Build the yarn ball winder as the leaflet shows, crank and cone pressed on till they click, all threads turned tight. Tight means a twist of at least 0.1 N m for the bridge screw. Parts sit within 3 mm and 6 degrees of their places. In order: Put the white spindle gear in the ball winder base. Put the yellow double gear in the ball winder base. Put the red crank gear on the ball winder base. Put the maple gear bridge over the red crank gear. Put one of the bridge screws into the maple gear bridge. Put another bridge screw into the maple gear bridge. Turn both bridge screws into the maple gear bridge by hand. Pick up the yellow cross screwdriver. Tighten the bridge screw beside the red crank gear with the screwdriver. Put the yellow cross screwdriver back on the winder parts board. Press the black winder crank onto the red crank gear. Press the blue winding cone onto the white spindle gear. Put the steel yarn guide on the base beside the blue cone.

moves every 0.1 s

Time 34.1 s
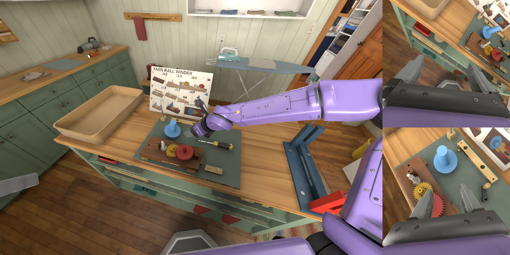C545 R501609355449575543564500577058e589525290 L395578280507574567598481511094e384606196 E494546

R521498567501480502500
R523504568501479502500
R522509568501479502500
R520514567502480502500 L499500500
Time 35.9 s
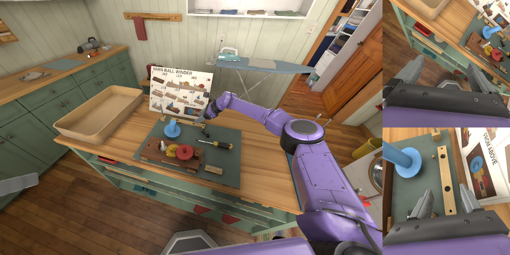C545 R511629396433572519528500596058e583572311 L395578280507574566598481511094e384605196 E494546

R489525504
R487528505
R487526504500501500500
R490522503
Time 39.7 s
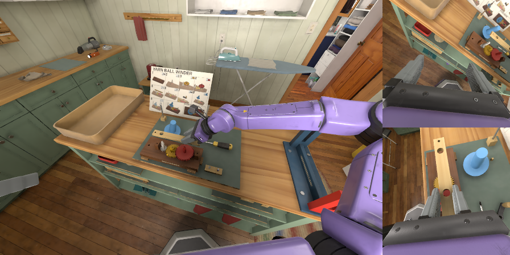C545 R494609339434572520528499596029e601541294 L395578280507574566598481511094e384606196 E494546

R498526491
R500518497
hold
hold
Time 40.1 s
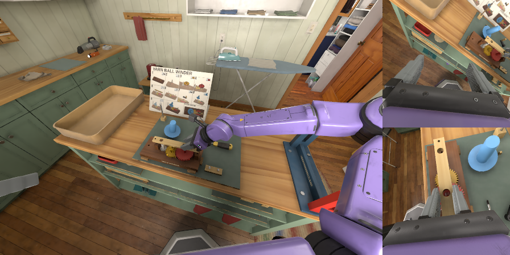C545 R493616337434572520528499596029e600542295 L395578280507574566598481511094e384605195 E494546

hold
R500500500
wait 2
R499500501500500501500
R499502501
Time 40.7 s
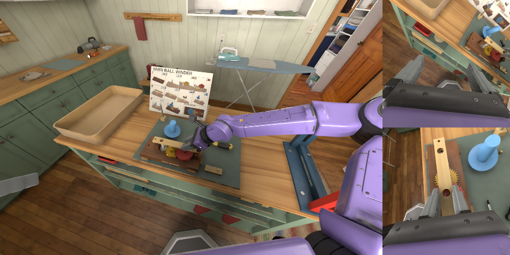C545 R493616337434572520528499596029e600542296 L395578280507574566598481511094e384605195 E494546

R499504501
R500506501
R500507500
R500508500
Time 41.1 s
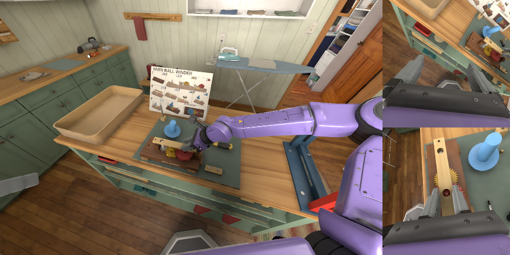C545 R493618337433572520528499596029e600542296 L395578280507574566598481511094e384606195 E494546

R500508500
R500508500
R500507500
R501507500
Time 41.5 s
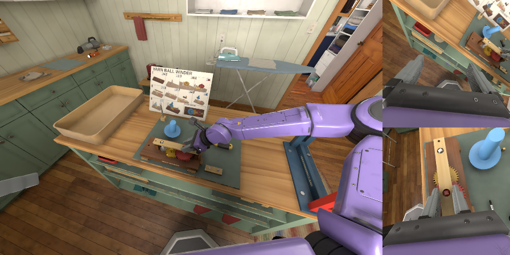C545 R493621337433572520528499596029e599543297 L395578280507574566598481511094e384606195 E494546

R501507500
R500509500
R499509500
R500508500
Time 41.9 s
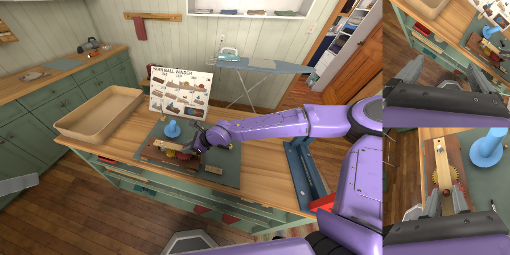C545 R493623337433572520528500596029e598543298 L395578280507574566598481511094e384606195 E494546

R500505500
hold
hold
hold
R500500500
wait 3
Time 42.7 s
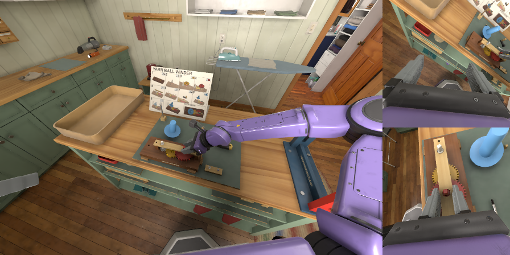C545 R493623337433572520528499596029e598544298 L395578280507574566598481511094e384606195 E494546

hold
hold
hold
hold
R500500500500500500522
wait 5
R504492499 L495499505
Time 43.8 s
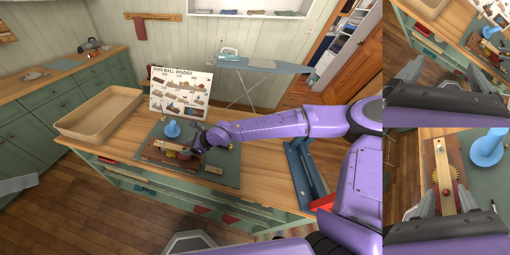C545 R493623337433572520528499596051e598544298 L395578280507574566598481511094e384605195 E494546

R510483498499501500500 L493497511
R522469500500503500500 L501497522499501501500
R533459504500505501540 L515497531498502501500
R544453510500508501540 L534499539497504502500
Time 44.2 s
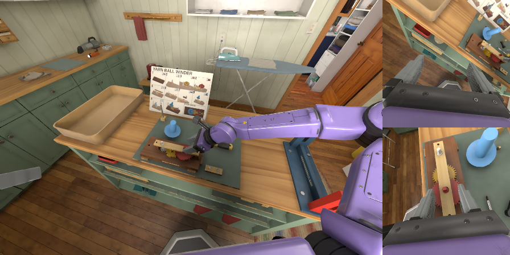C545 R498617337434572521530500595063e604543293 L395577284508575566598481510094e381602198 E494546

R552451516500511501531 L549501544495505503460
R557451520500515501500 L560502545495507504460
R559452523500517502500 L566504543494507504460
R560454525501519502500 L569505540494508504474
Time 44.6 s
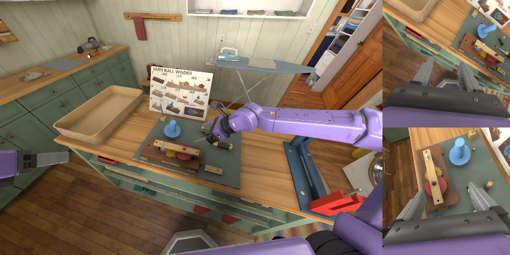C545 R514602343436571530542500591094e617545281 L410577298509579561599485505052e372589210 E494546

R560454526501520502500 L571505536494508503500
R561455527501521501500 L574506532493508503500
R562455527501521501500 L576506529493508503500
R563456527501521501500e517517475 L577507525493509504500
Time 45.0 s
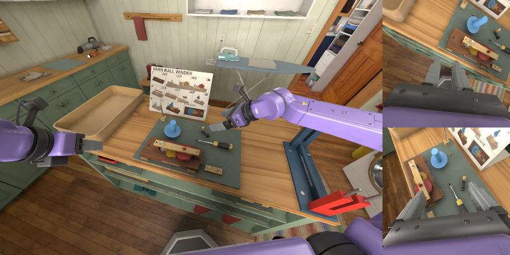C545 R531589350442569543560500580094e625549270 L431579308510584554599489499028e368566227 E494546

R563456528501520502500e515521481 L578508523493509504500
R563458527501518502500e511520487 L579509520492510504500e535435569
R561459527501516502500e508517492 L579510518491511504500e543443570
R555464524500513501500e505511495 L580511516490512504500
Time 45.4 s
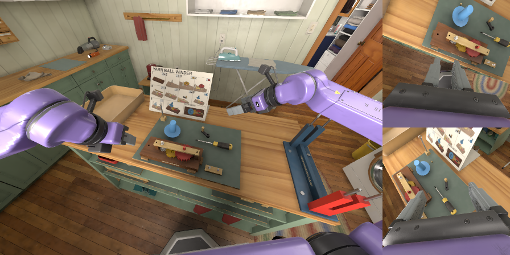C545 R549576358450567554574501568094e629555265 L453581315510588546599494490028e377544247 E494546

R548469521500510500500 L580512515490512504500
R537477516500507500500 L580513513490513504500
R527484512 L579515512489513505500
R516491507 L579517511489514505500
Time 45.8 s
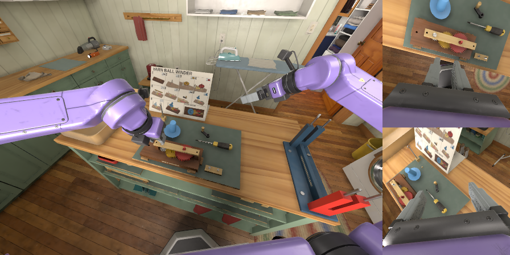C545 R562568364454567558579501561094e630556264 L476585320510593535598497479028e394533266 E494546

L578520511488514505500
L577523510488514505500
R501499500 L576527509488514506500
L573532508488514506500
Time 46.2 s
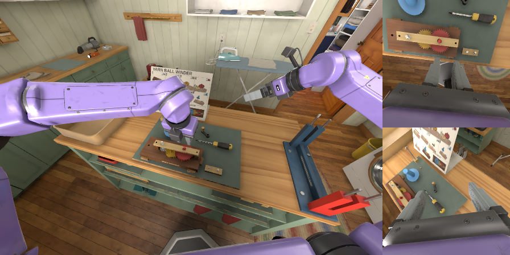C545 R564567365455567559580501561094e630556264 L499591323508597521594500466028e416531282 E494546

L570538506489514506500
L563547502489513505500
L554556499490513505500
L539564494490511504500
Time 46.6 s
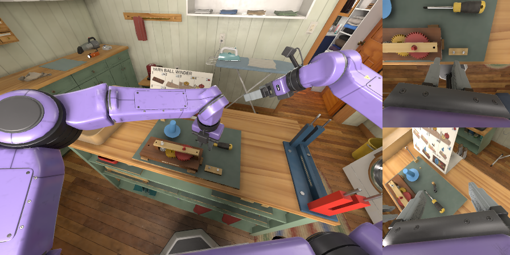C545 R564567365455567559580501560094e630556264 L518604325503600509589501453028e438538291 E494546

L524568490492510503500
L510565488494507502500
L502558488496505501500
L497545490
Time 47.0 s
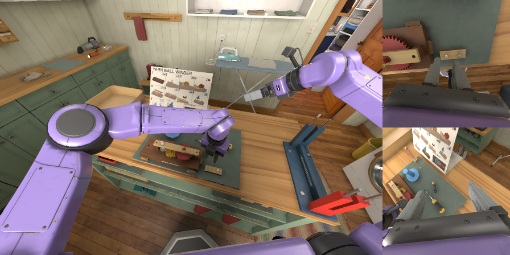C545 R564567365455567559580501560094e630556264 L524623322500600501584500446028e446548295 E494546

L497533493499502500500
L498520496
L499511498
hold
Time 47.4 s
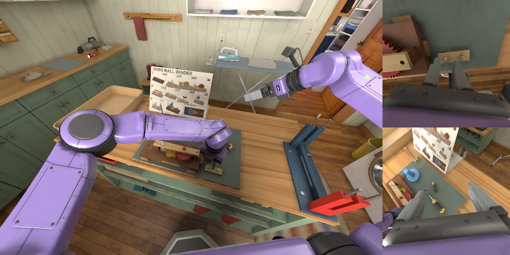C545 R564567365455567559580501560094e630556264 L523632321500600500583500444028e446552297 E494546

hold
hold
hold
L499507499
L499514499
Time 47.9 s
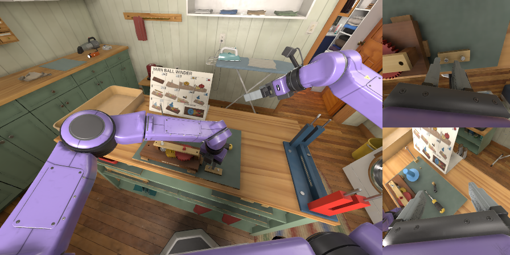C545 R564567365455567559580501560094e630556264 L523633320500600500583500444028e446553297 E494546

L499519499
L499519499
L500513500
hold
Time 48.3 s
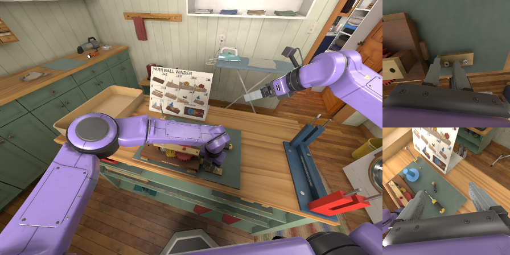C545 R564567365455567559580501560094e630556264 L523638320500600500583500444028e447556298 E494546

L500503500
hold
hold
L500500500500500500472
hold
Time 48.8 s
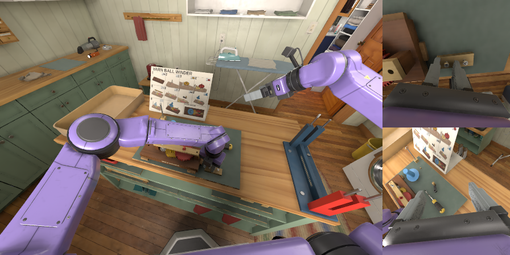C545 R564567365455567559580501560094e630556264 L523639320500600500583500444019e447556298 E494546

hold
hold
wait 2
L499490500
L499478500
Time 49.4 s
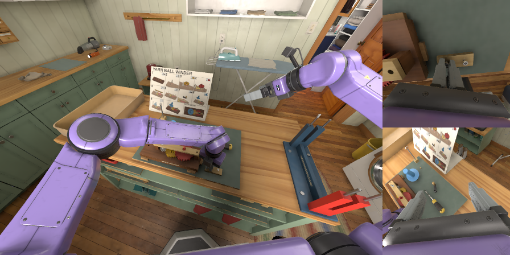C545 R564567365455567559580501560094e630556264 L523638320500600500583500444010e447556298 E494546

L495461502500499500500
L488449504500498500500
L474445510500496500500
L460448516500495500500
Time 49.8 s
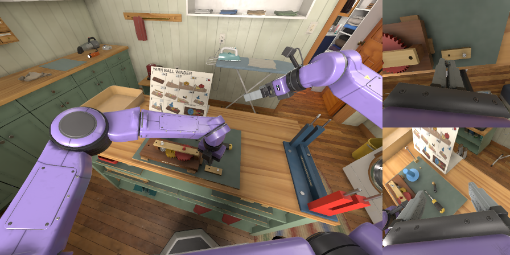C545 R564567365455567559580501561094e630556264 L520626321500600500584500446010e443549296 E494546

L446458522499493500500
L437467526499492500500
L432476528499492501500
L429482529500491501500e453488484
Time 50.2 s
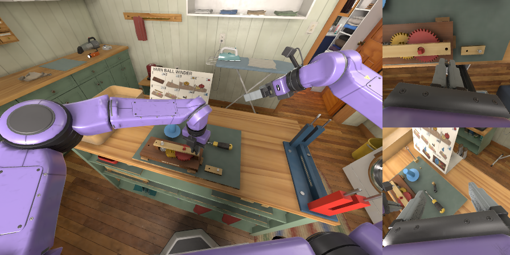C545 R564567365455567559580501561094e630556264 L504614328501600500588499452010e429543293 E494546

L428487530500491501500
L427491530500491501500
L427495530500492500500
L428498530500493500500
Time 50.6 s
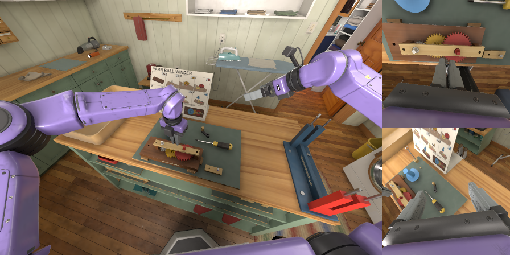C545 R564567365455567559580501561094e630556264 L483610337500600500592500460010e416541288 E494546

L433502528500494500500
L440506525500495501500
L453512519500496501500
L466517514
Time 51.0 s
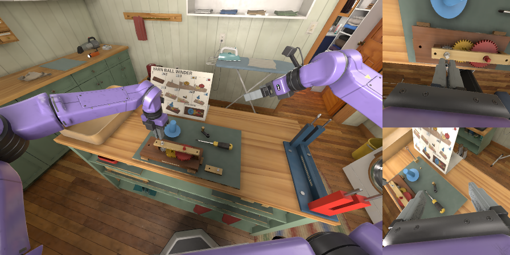C545 R564567365455567559580501561094e630556264 L464611345500600500594500465010e407543284 E494546

L479520508
L490520504
L496515501
L499509500
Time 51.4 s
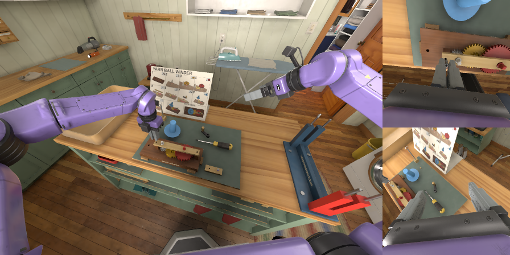C545 R564567365455567559580501560094e630556264 L459617347500600500594500466010e405546285 E494546

hold
hold
hold
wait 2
L499501499501500501500
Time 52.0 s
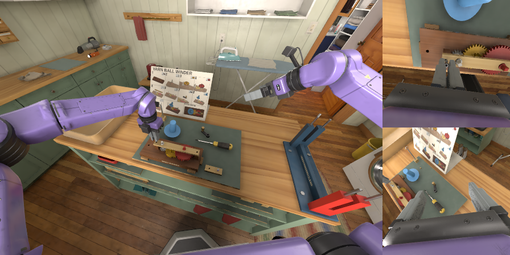C545 R564567365455567559580501560094e630556264 L459618347500600500594500466010e405546285 E494546

L499503498
L499505498
L499507499
L500508500
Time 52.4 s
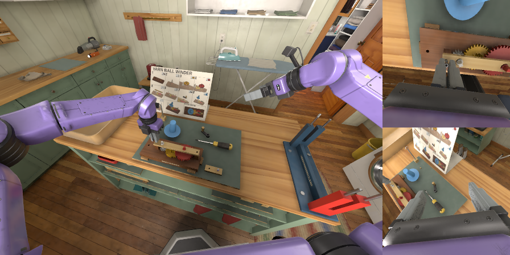C545 R564567365455567559580501561094e630556264 L458620346499600501594501466010e405546285 E494546

L500508500
L500508500
L500508500
L500508500
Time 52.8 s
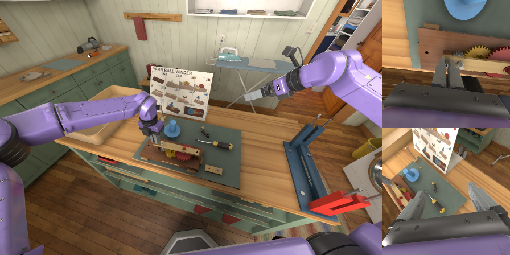C545 R564567365455567559580501560094e630556264 L458622346499600501594501466010e405547285 E494546

L500507500
hold
hold
hold
L500503500500511500500
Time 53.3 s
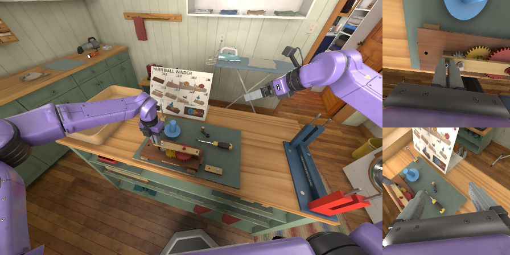C545 R564567365455567559580501560094e630556264 L458623347499600501594501466010e405548286 E494546

L500503500500524500500
L500503500500543500500
L500503500500558500500
L500503500500569500500
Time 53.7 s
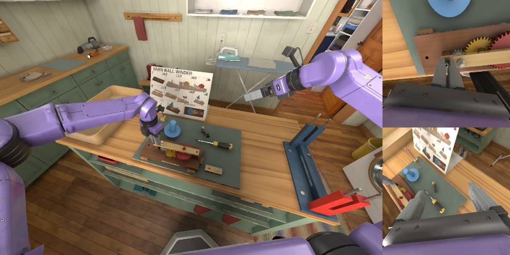C545 R564567365455567559580501560094e630556264 L458623347499600501578501438010e404548285 E494546

L500503500500574500500
L500503500500577500500
L500503500500578500500
L500503500500578500500
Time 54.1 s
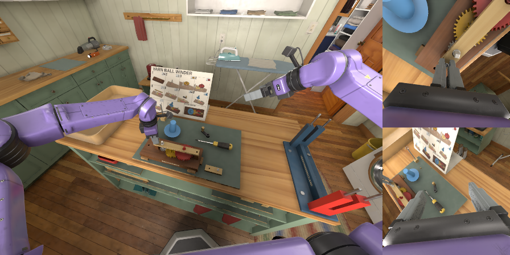C545 R564567365455567559580501560094e630556264 L458623347501600502514502401010e404548285 E494546

L500503500500578501500
L500503500500578501500
L500503500500578501500
L500503500499578500500
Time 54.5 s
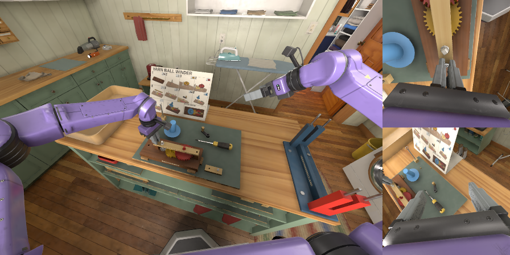C545 R564567365455567559580501560094e630556264 L458623347501600501439502421010e404548285 E494546

L500503499499576500500
L500503499499567500500
L500503499500554500500
L500502499500536500500
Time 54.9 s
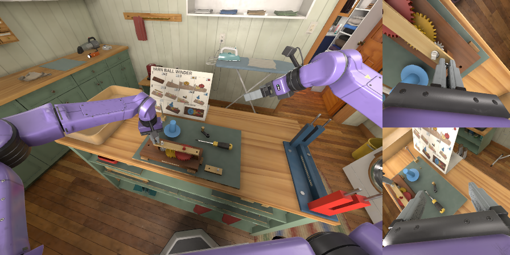C545 R564567365455567559580501560094e630556264 L458623347501600500402502480010e404548285 E494546

hold
hold
hold
hold
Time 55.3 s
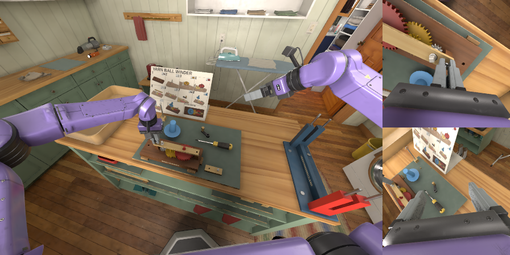C545 R564567365455567559580501560094e630556264 L459623347502600500400502497010e404548285 E494546

hold
R495506495
R490514488498499498500
R482529477495499495500
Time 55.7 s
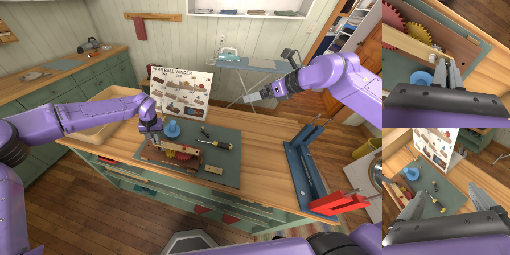C545 R563569363455568558579501561094e630557264 L458623347501600500400501497010e404548285 E494546

R476541467491498492460
R471553460487497488460
R469558456484496486460
R470560456481495483474
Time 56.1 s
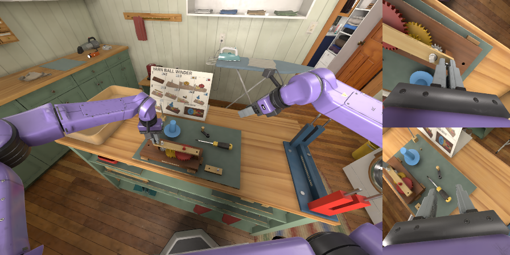C545 R555583352462579548578499563029e630557264 L458623347501600500400501497010e404548285 E494546

R471560456480495482500
R472559456479495482500
R473558456479495482500
R473558456479495482500
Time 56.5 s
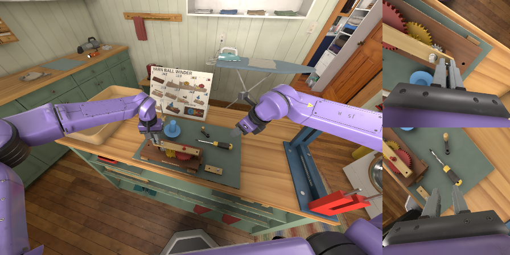C545 R546601339476593528574499567028e626550270 L459623347501600500400501497010e404548285 E494546

R473558456479495481500
R473559456480495482500
R473559457482496484500
R475554461485496487500
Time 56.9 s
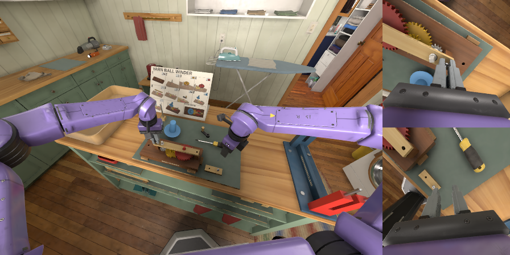C545 R538619326493599508571499571028e614541282 L459623347502600500400502497010e404548285 E494546

R478548467489497490500
R483537476493498494500
R488528484
R493517491
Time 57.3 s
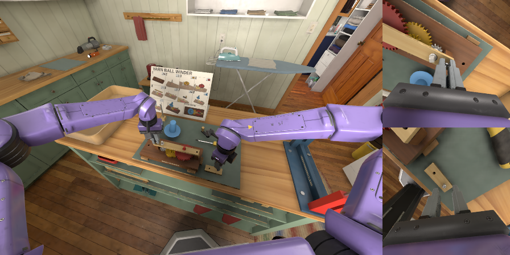C545 R533630318500600500569500572028e605540291 L459623347502600500400502497010e404548285 E494546

hold
hold
hold
hold
R500508499
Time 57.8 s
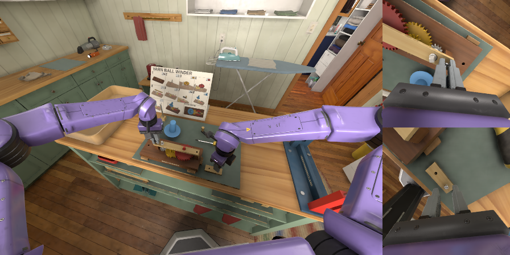C545 R533632318500600500569500572028e604541292 L459623347501600500400501497010e404548285 E494546

R501515499
R501520499
R500520500
R500514500
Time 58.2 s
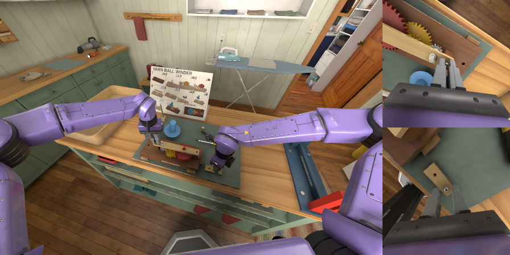C545 R533636318500600500569500572028e603543294 L459623347501600500400501497010e404548285 E494546

hold
hold
hold
hold
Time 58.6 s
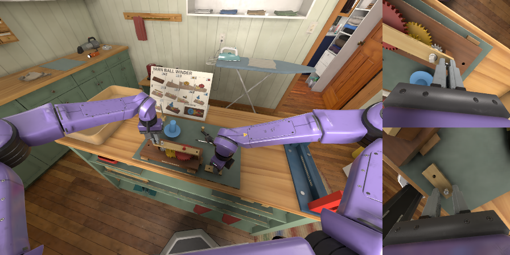C545 R533638317500600500569500572028e603544295 L459623347501600500400501497010e404548285 E494546

R500500500500500500472
hold
hold
hold
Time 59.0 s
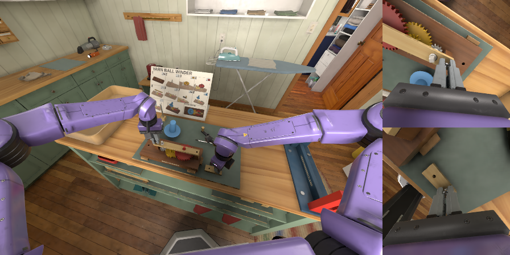C545 R533638317500600500569500572009e603544295 L459623347501600500400501497010e404548285 E494546

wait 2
R500491500
R499482501500501500500
R494470504500504500500
R487462508500509500500
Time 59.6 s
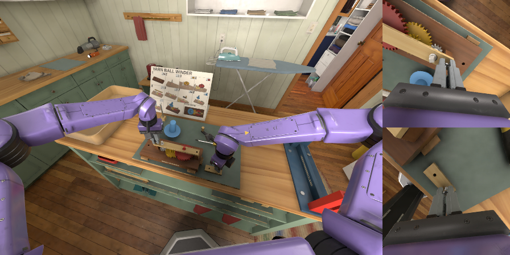C545 R533635318500600500570500572009e603542293 L458623347501600500400501497010e404548285 E494546

R478459513500515500500
R472461517500520500500
R468465520500523500500
R466469521500524500500
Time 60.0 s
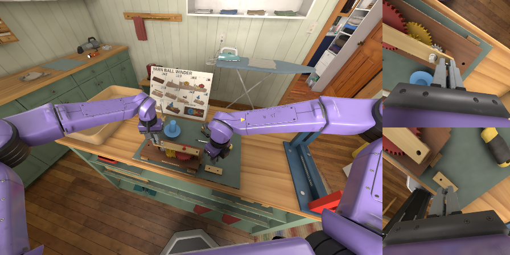C545 R526623322500600500581500559009e598538294 L459623347502600500400502497010e404548285 E494546

R465473521500523500500
R465476521500522500500
R466480520500519501500
R469486518500516501500
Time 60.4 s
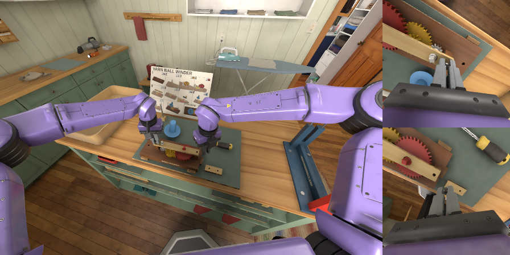C545 R516615328501600499592500538009e589535298 L459623347502600500400502497010e404548285 E494546

R475496515500511501500
R483507511500507500500
R490514507
R495516503
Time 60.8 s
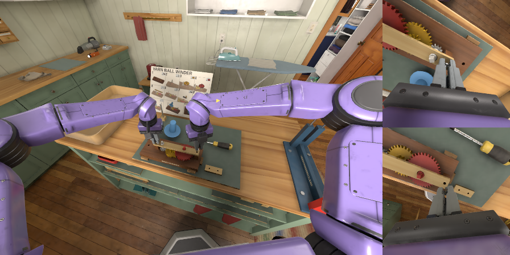C545 R509615332500600499596500529009e582535301 L459623347502600500400502497010e404548285 E494546

R498512501
hold
hold
hold
